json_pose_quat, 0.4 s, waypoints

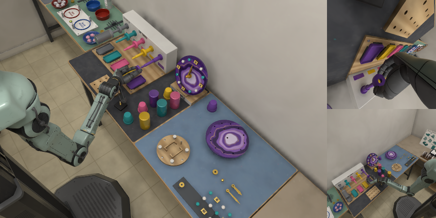R 664 269 114, 100 -2 0, 1 82 -57, 39, tips 20 24 149, 31 81 150, 8 82 150, -13 52 67. Base. Camera 131 -614 1210, 36 44 -82, 78 -63 1
{"arm": {"position": [0.664, 0.269, 0.114], "rotation": [0.673, -0.207, 0.677, -0.217], "gripper": 0.039, "thumb": [0.020, 0.024, 0.149], "index": [0.031, 0.081, 0.150], "middle": [0.008, 0.082, 0.150], "ring": [-0.013, 0.052, 0.067]}, "base": [0.000, 0.000, 0.000]}

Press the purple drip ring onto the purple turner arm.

{"arm": {"position": [0.681, 0.272, 0.114], "gripper": 0.024, "thumb": [0.021, 0.038, 0.147], "index": [0.030, 0.074, 0.149], "middle": [0.008, 0.074, 0.148]}, "base": [0.001, 0.000, -0.001]}
